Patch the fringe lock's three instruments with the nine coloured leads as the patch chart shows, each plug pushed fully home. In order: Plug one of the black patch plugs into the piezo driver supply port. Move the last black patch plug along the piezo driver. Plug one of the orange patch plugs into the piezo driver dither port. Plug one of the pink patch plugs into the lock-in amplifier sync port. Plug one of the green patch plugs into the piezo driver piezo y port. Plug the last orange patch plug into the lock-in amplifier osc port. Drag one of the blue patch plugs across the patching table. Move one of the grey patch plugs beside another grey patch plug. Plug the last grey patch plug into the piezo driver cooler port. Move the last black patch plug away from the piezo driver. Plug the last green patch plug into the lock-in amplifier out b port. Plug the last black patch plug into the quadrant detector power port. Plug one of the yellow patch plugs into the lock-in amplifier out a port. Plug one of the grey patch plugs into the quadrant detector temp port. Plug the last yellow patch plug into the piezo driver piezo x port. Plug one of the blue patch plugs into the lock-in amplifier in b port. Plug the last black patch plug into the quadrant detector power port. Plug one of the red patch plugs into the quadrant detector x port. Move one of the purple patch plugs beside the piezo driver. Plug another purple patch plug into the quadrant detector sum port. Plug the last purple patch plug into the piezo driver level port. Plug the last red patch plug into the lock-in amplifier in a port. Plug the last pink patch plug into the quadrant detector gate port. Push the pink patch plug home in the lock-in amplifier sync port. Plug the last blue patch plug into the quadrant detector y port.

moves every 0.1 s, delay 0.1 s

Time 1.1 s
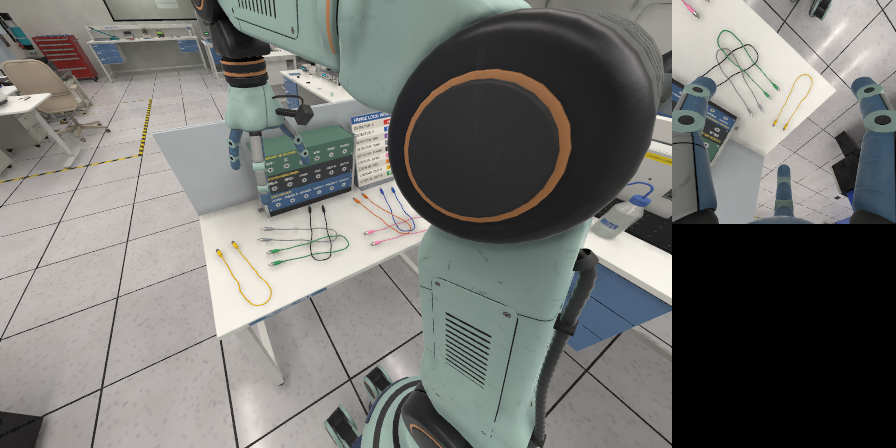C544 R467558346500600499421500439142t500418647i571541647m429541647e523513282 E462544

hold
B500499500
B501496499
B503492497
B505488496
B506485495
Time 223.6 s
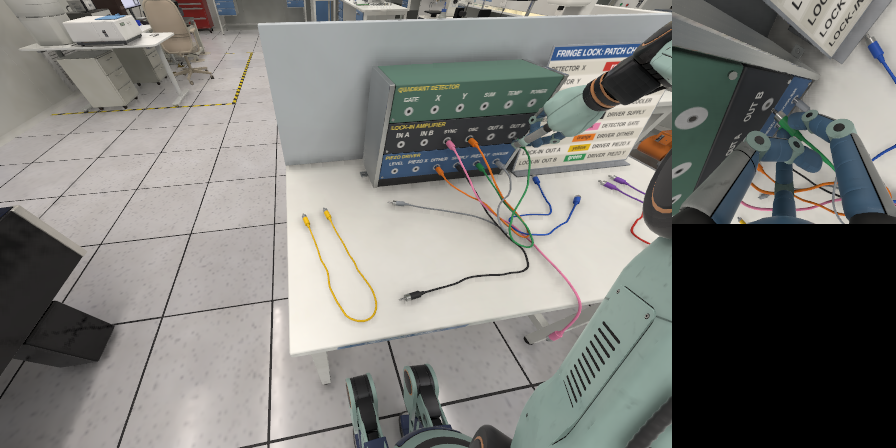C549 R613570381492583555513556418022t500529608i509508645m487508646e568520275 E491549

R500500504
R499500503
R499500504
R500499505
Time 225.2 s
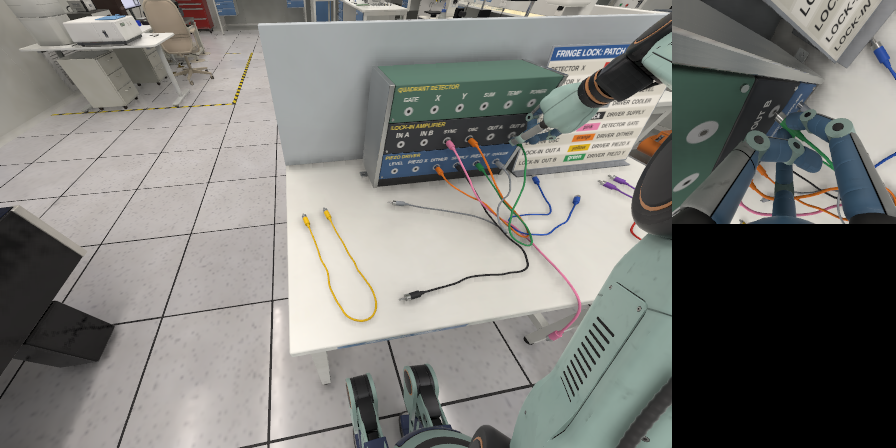C549 R613570384492583555514556418019t500529608i509503643m488505644e569521278 E491549

Ri486497492m512495494
Rm512495494
Rm512494493
hold
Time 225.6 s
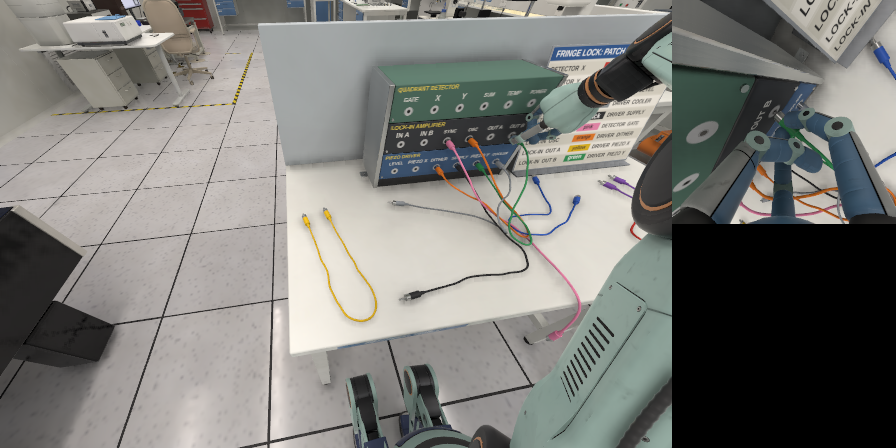C549 R613570384492583555514556418018t500529608i509504643m489505644e569521278 E491549

hold
R501500501
R502499500
R501499501
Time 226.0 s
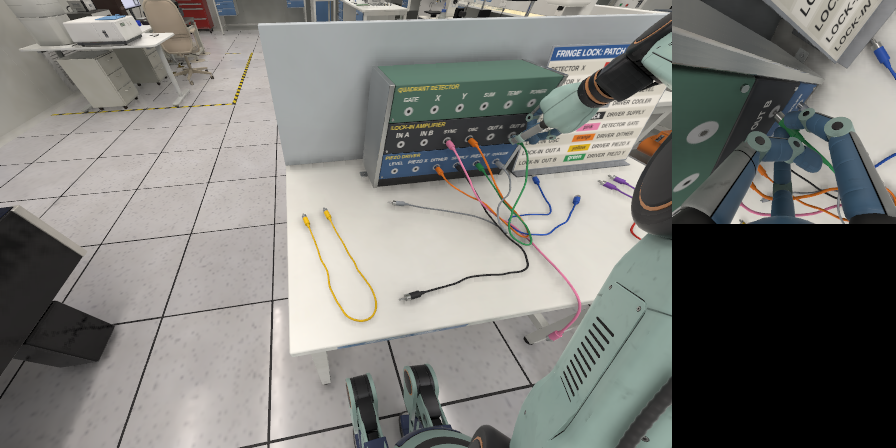C549 R614570383492583555514556418018t500529608i509503643m488503644e569521277 E491549

R500499503
hold
R500500503
hold
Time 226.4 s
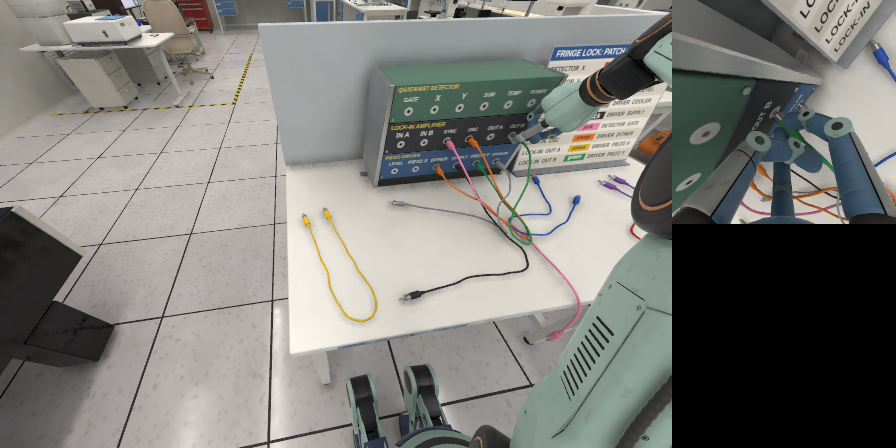C549 R614570384491583555514556418018t500529608i509504643m488503644e570521278 E491549

hold
Ri508504499m492504499
hold
Ri508504499m492505499
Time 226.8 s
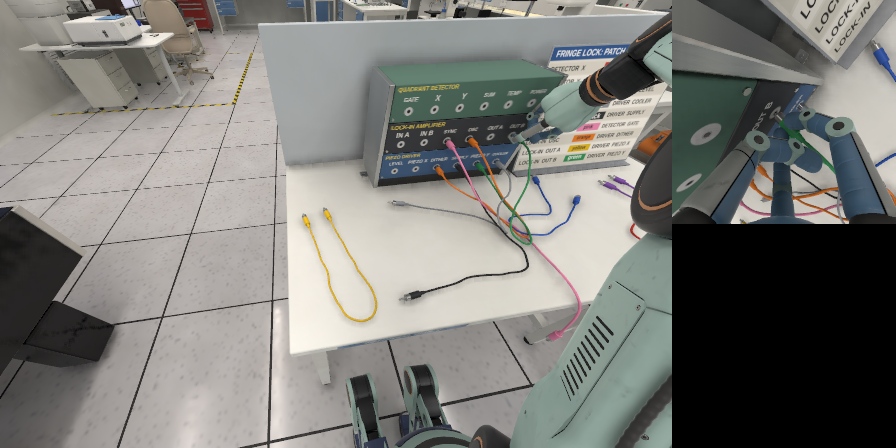C549 R614570384491583555514556418023t500529608i512506641m485505642e570522278 E491549

Ri508505501m494505501
Ri502502503m500502503
Ri498500503m504500503
Rm505499502
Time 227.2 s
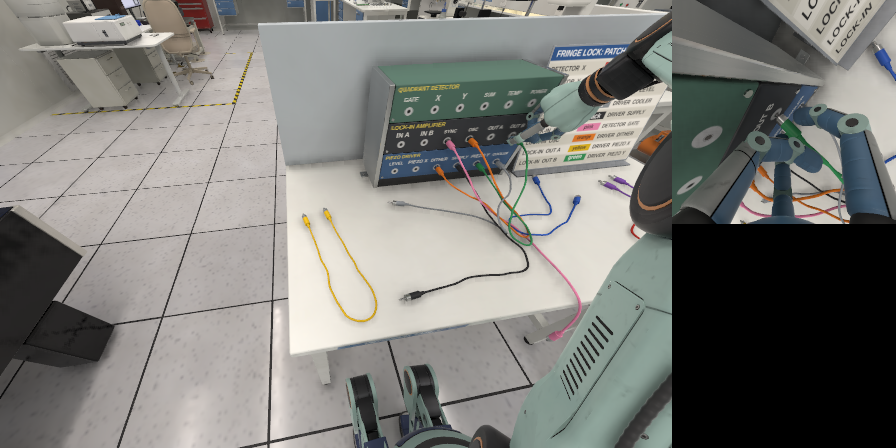C549 R614570384492583555513556418031t500529608i518509644m481509645e570522278 E491549

Ri498499502m504499501
Ri499500502m502500501
hold
Rm502500501
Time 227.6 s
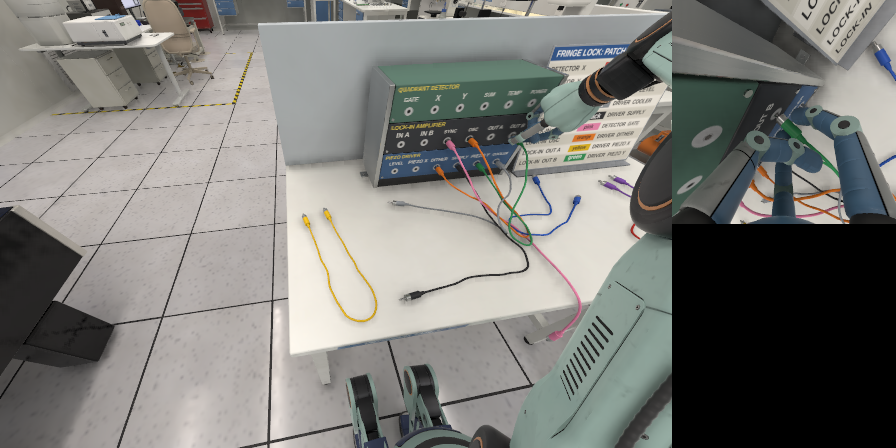C549 R614570384492583555513556418028t500529608i515509646m484509646e570522278 E491549

Rm503500500
Rm503500500
Rm503500499
hold
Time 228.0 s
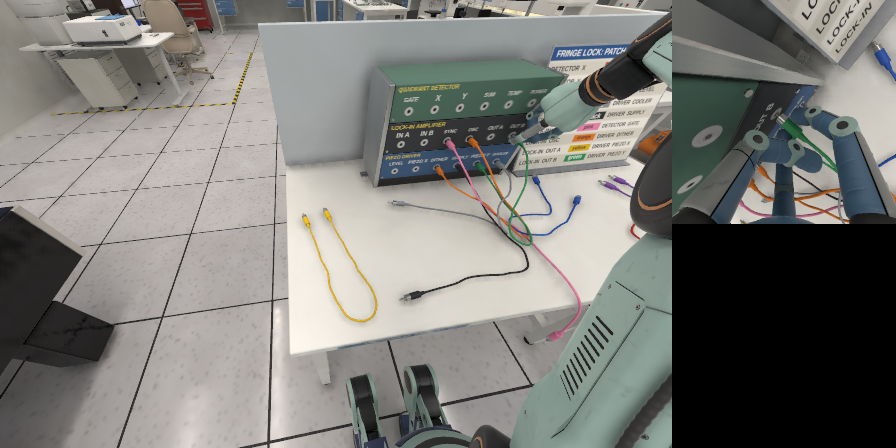C549 R614570384491583555513556418027t500529608i515509647m485509647e570522278 E491549

Rm502499499
R500500499m501499499
R500501495m501498498
R500502490m500499498
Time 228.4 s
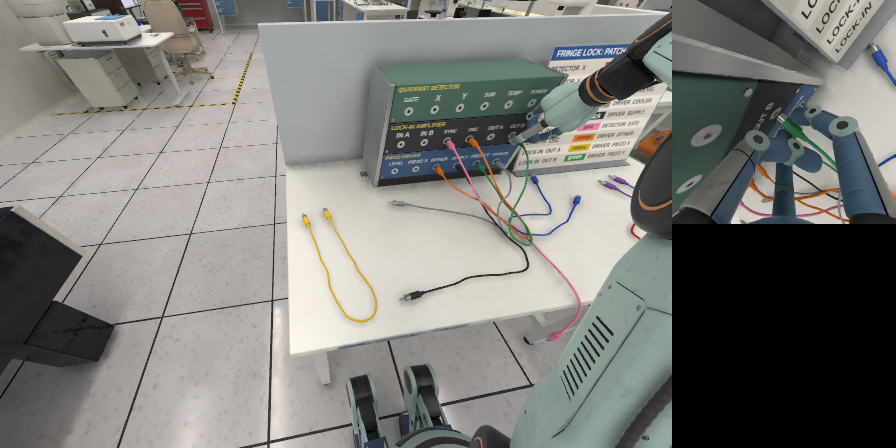C549 R614570383492583555513556418026t500529608i515509646m486508646e569521277 E491549

R500502487500501501500m499500499
R500502487m498501501
R500501492
R500500497
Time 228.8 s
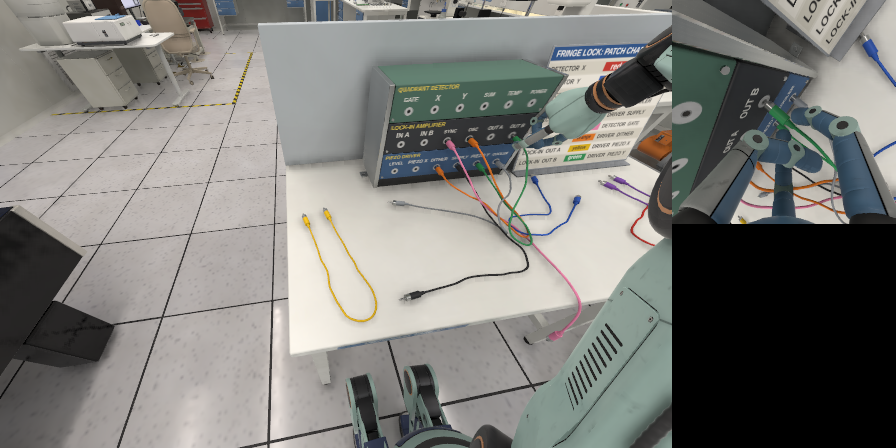C549 R614570379491583556512556418027t500529608i515509647m485508646e567519274 E491549

Rm500501501
hold
Ri493496500m507497500
Ri488493496m512493496
Ri487493495m513493495
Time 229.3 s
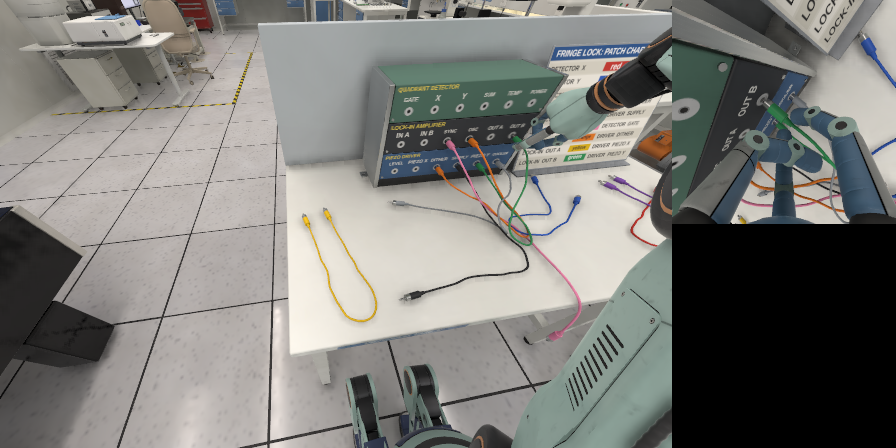C549 R614571378491583556512556418020t500529608i511506646m489506646e567519274 E491549

Ri490494495m510494495
Ri487493492m511494494
Ri485493490m514493492
Ri484493489m515494491
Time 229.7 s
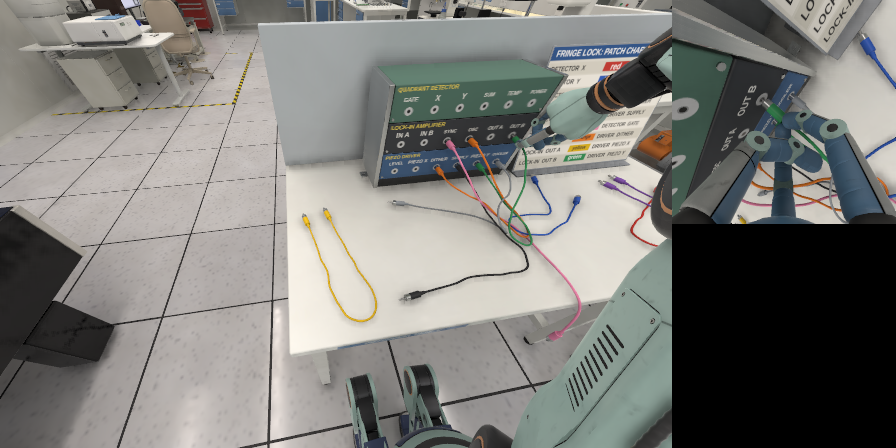C549 R614571378491583555512556418013t500529608i507502644m493502645e567519274 E491549

Ri483494489m517495489
Ri482496489m518496489
Ri481497488m519498488
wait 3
Ri506503500m494503500
Ri508504500m492504500
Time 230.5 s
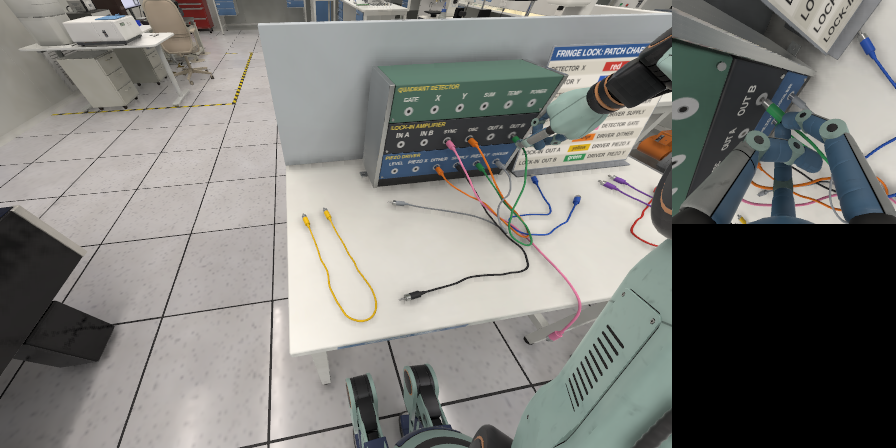C549 R614570378491583555512556418013t500529608i507503644m493503644e567519274 E491549

Ri508504499m492504499
Ri509505500m491505500
Ri504503502m496503502
Ri501502503m499502503
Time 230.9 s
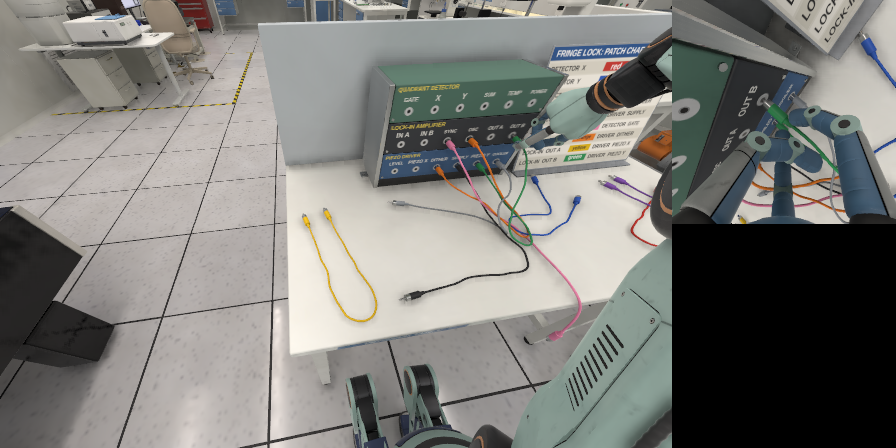C549 R614571378491583556512556418027t500529608i516508644m484508644e567519274 E491549

hold
hold
hold
R500501500
R500502500
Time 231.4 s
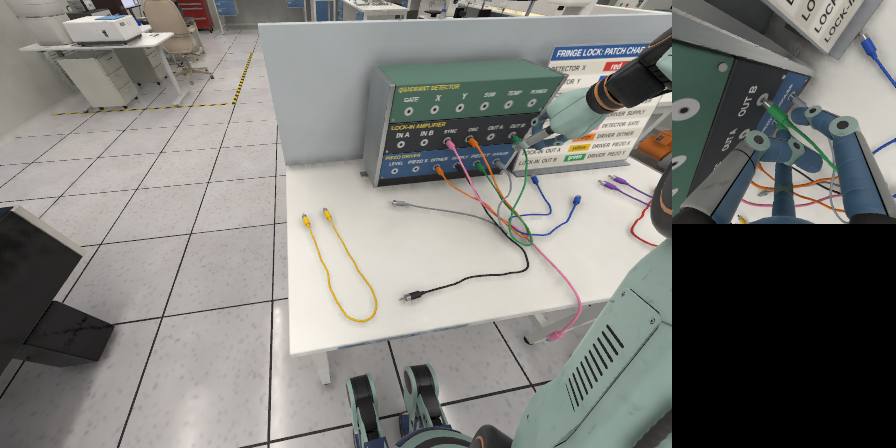C549 R614571378491583556512556418027t500529608i515508646m485508646e567519274 E491549

R500503500
hold
R500501500
hold
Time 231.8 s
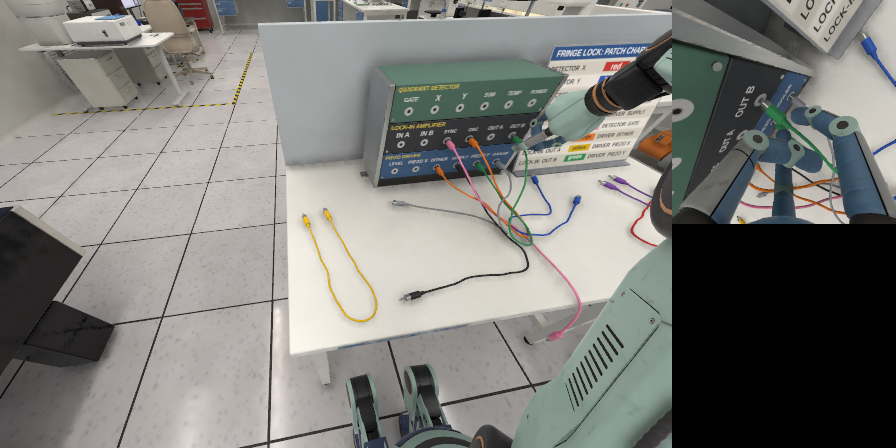C549 R614571378491583556512556418027t500529608i515508646m485508646e567519274 E491549

hold
hold
Ri492496500m508496500
Ri488493496m512494496
Ri487493495m513493495
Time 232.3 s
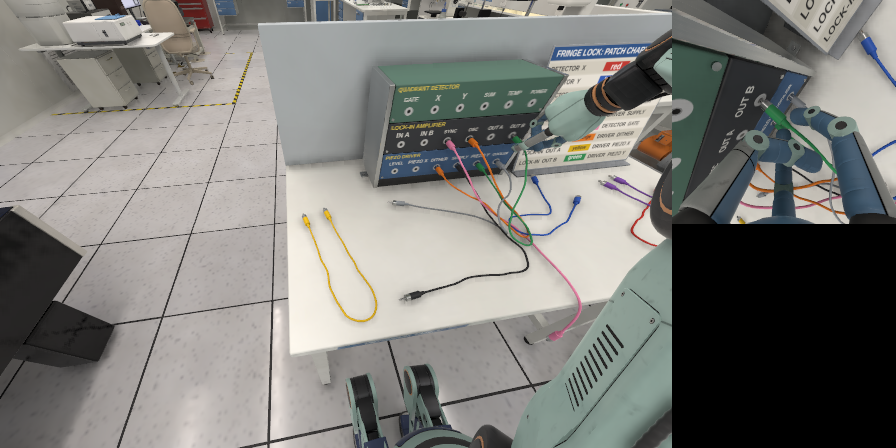C549 R614572378491583556512556418019t500529608i510506646m490506646e567519274 E491549

Ri489494494m510494494
Ri484492490m515493491
Rm516494491
Ri485494491
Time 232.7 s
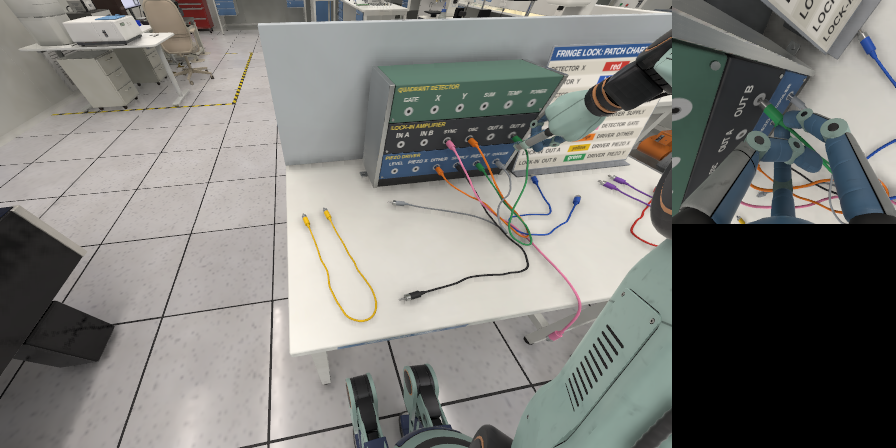C549 R614572378491583555512556418015t500529608i508502645m491502645e567519274 E491549

Ri485496492
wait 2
R500500502
R501499504
R500499506
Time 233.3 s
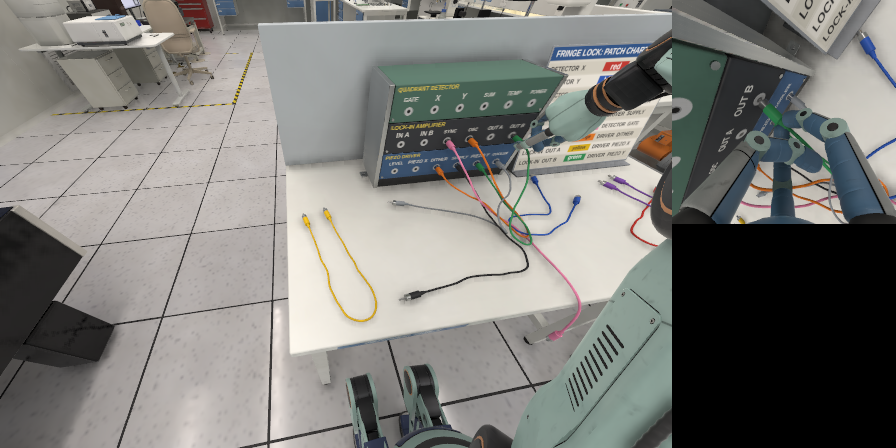C549 R614571378491583555512556418015t500529608i508502645m491502645e567519274 E491549

R499500509
R498500511
R498501512
R498502512
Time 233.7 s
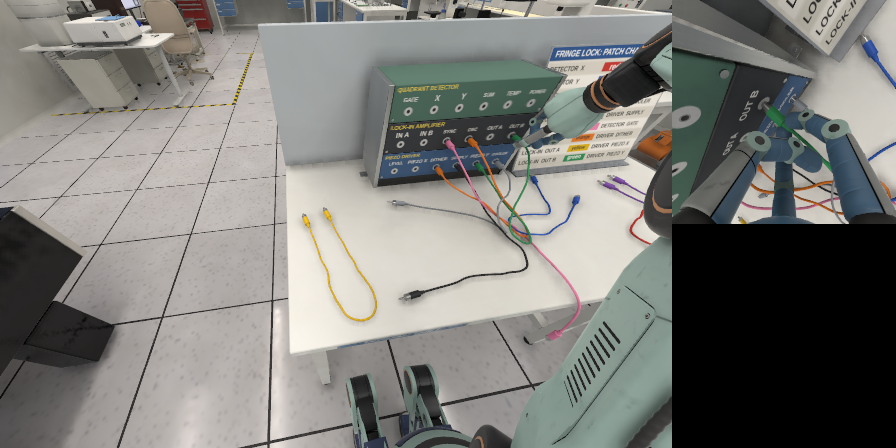C549 R614571381491583555512556418017t500529608i508505645m491505645e568520276 E491549

R499501510501500499500
R498501508
hold
R499502503
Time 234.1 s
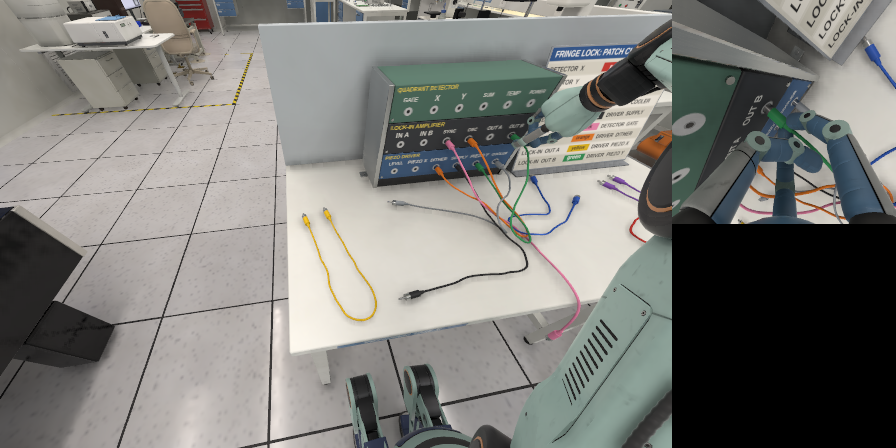C549 R614571382492583555513556418018t500529608i508507645m492507645e568520277 E491549

R499502499
R499501499
Ri484494491m515494491
Ri484496491m515496492
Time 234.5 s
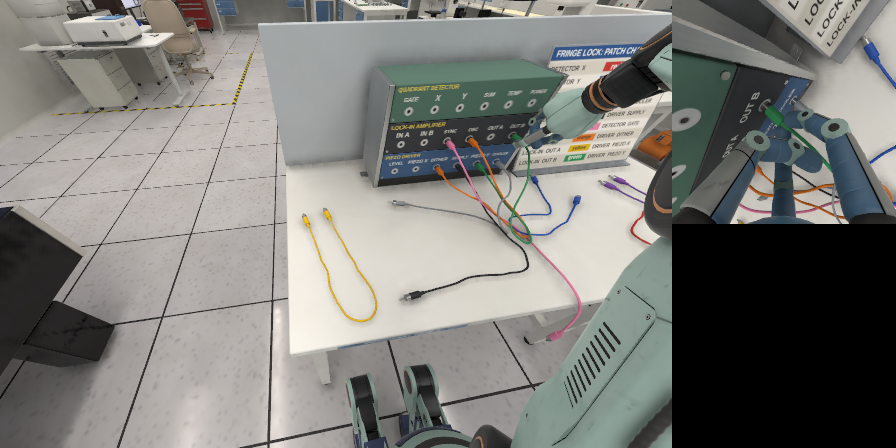C549 R614571380492583556513556418016t500529608i509504645m492504645e568519275 E491549

hold
Ri502502499m498502499
Ri508504499m492504499
hold
Ri508504499m492504499
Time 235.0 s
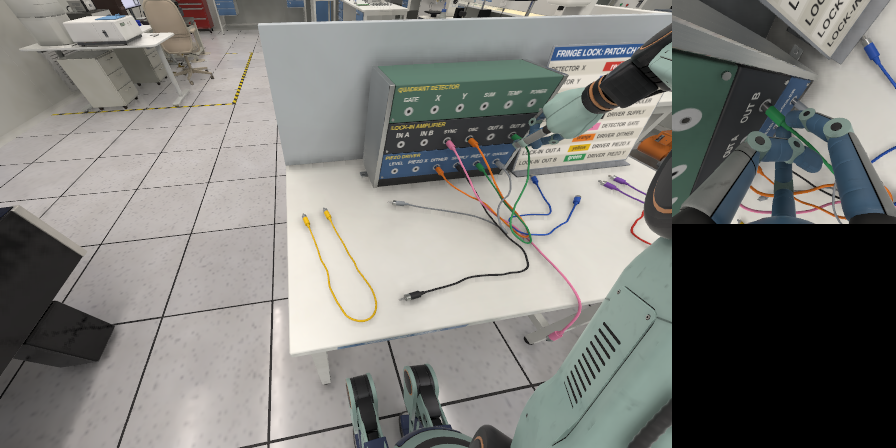C549 R614571381492582556513557419021t500529608i512506644m489506644e568519275 E491549

Ri505503501m495503501
Ri501501502m499501502
Ri498500502
Rm502500502
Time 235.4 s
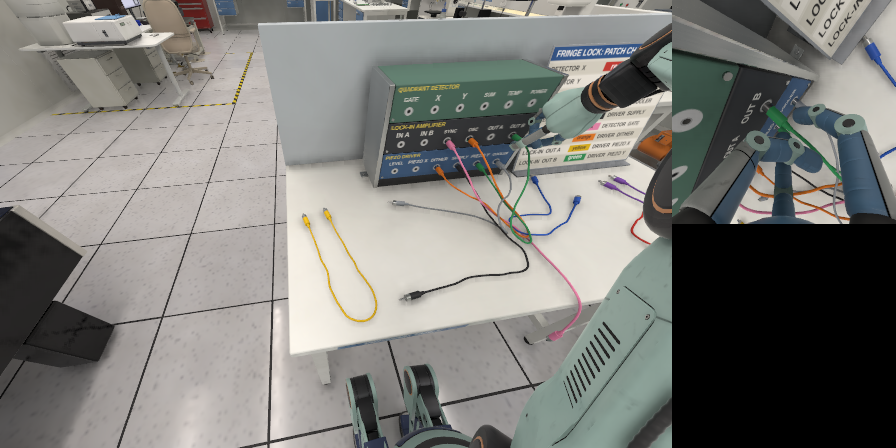C549 R614571381492582556513557418030t500529608i518509645m483509645e568519275 E491549

Rm502500501
hold
hold
R501489492i499500501
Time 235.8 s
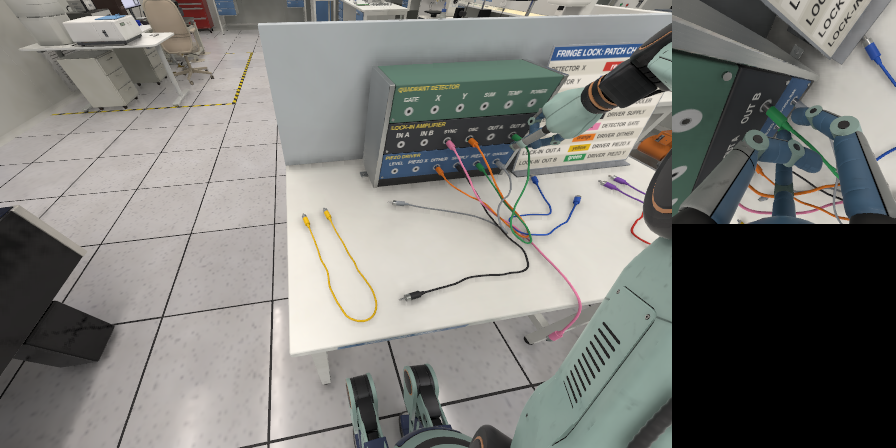C549 R614571381492583556513557418027t500529608i515509646m485509647e568519275 E491549

R502479482
R498477468498496500500
R491484457496489499500
R478497454494480498500
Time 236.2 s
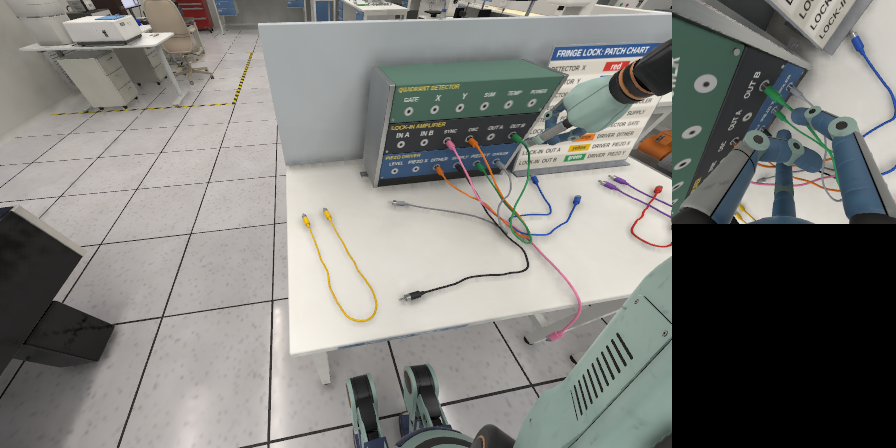C549 R612563368489584553519555418027t500529608i515509647m485509646e564515268 E491549

R466510456491472498500
R461517459491468499500
R460519460492467501500
R459519460493466502500
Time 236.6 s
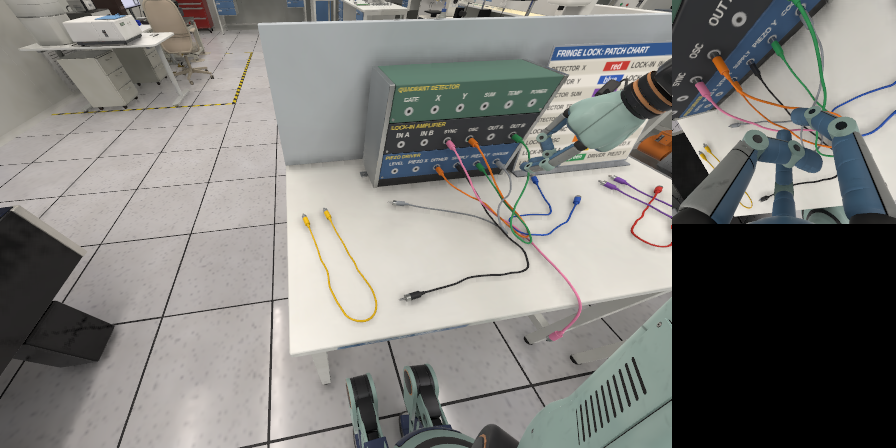C549 R596569349471589535554546429027t500529608i515509647m485509646e558512261 E491549

R459519459495465504500
R459519459496466506500
R459519460497467507500
R459520461498467509500
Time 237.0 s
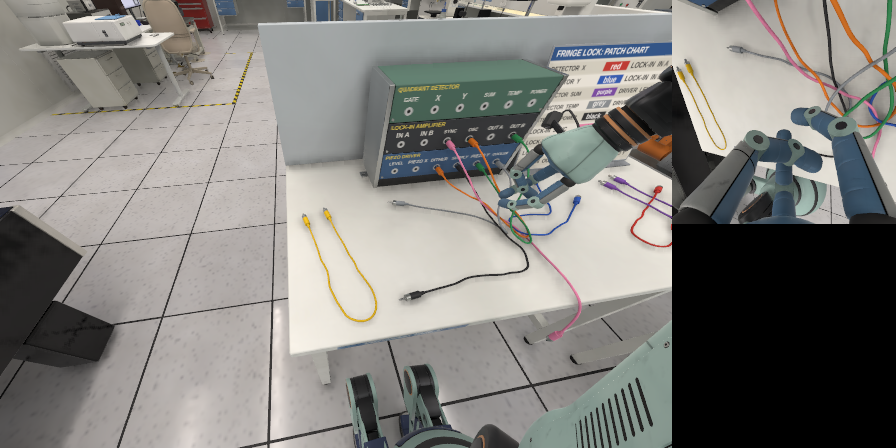C549 R578577331453587511579548461027t500529608i515509647m485509646e553510257 E491549

R459520460499467511500
R460520460501467512500
R459520459502468514500
R459519460502470516500
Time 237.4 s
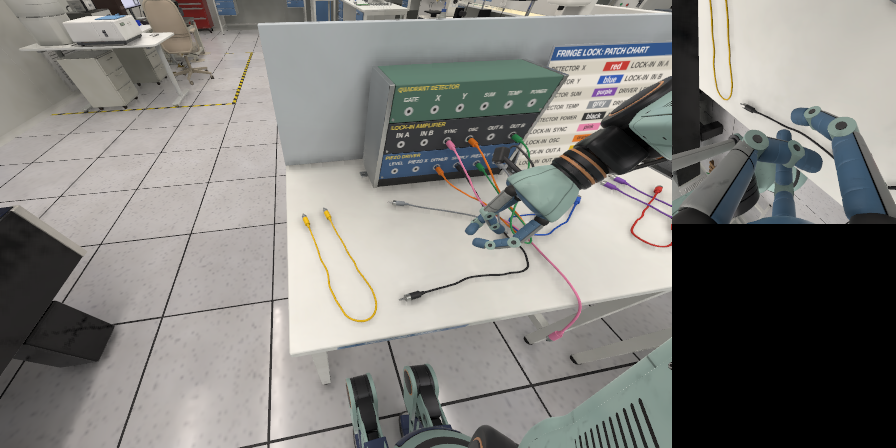C549 R560585312439578487579562501026t500529608i515509647m485509646e550509253 E491549

R462518463502473516500
R469516470502478514500
R476512477502483511500
R487506487501491507500
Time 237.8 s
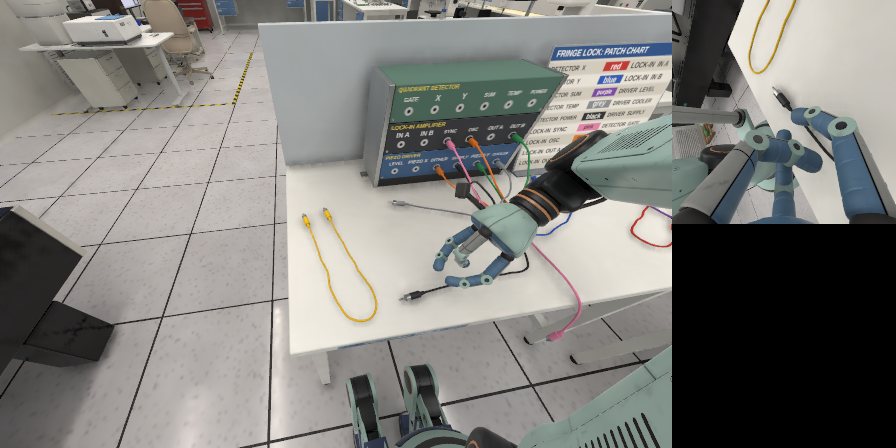C549 R546592298432566468560575527027t500529608i515509647m485509646e549509252 E491549

R496502496500497503500
hold
R500500500
R499501499500501500500
